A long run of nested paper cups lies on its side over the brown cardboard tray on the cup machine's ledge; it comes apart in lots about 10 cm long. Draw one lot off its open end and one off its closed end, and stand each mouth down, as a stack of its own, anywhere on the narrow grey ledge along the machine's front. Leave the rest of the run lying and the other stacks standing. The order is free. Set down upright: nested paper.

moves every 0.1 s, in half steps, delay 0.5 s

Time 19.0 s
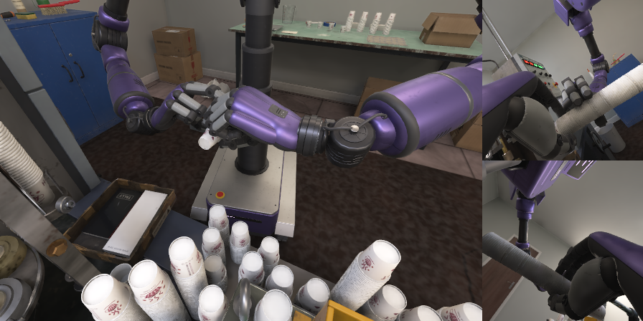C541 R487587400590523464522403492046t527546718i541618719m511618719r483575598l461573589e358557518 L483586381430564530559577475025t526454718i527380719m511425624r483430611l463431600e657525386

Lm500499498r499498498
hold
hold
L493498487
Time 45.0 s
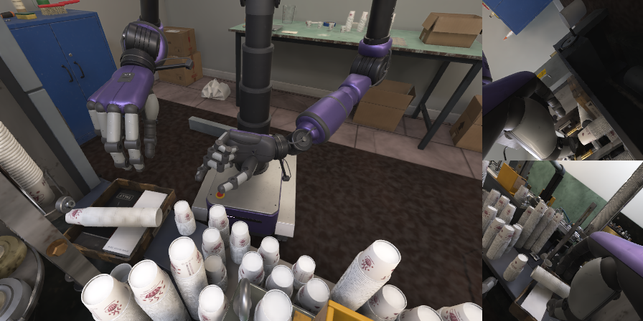C541 R431598368498594466495466406067t526535717i541628720m511628719r483571616l463568604e393570538 L478621367447497416585498447036t526461717i526374719m511424630r483430616l463432604e631575485

hold
hold
hold
hold
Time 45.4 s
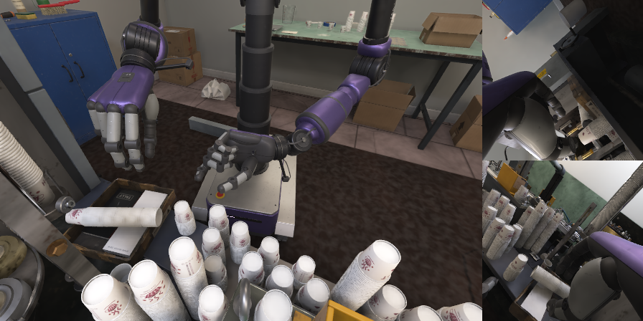C541 R431598368498594466495466406067t526535717i541628720m511628719r483571616l463568604e393570538 L478621367447497416585499447036t526461717i526374719m511424630r483430616l463432604e630575485

hold
hold
hold
hold
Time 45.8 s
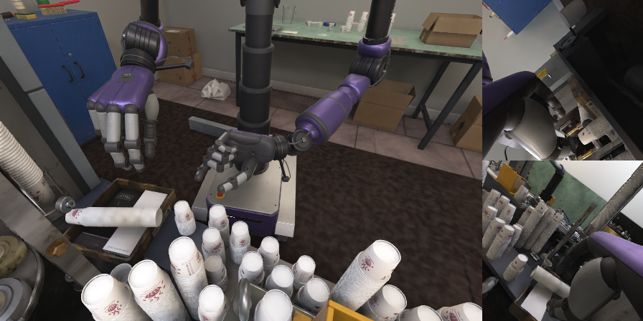C541 R431598368498594466495466406067t526535717i541628720m511628719r483571616l463568604e393570538 L478621367447497416585499447036t526461717i526374719m511424630r483430616l463432604e630575485

hold
hold
hold
hold
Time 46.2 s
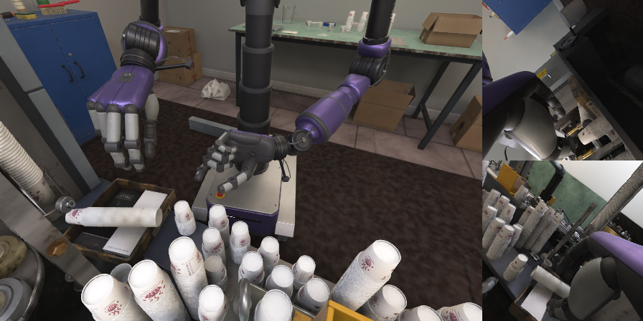C541 R431598368498594466495466406067t526535717i541628720m511628719r483571616l463568604e393570538 L478621367447497416585499447036t526461717i526374719m511424630r483430616l463432604e630575485

hold
hold
hold
hold
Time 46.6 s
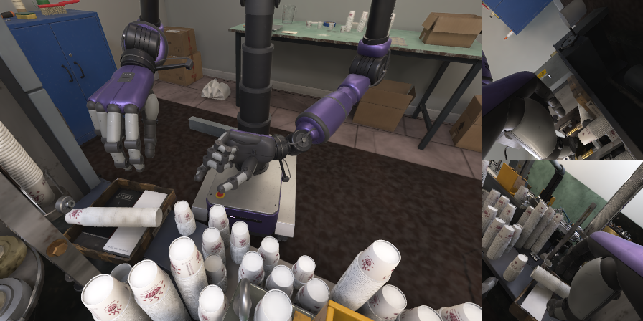C541 R431598368498594466495466406067t526535717i541628720m511628719r483571616l463568604e393570538 L478621367447497416585499447036t526461717i526374719m511424630r483430616l463432604e630575485

done
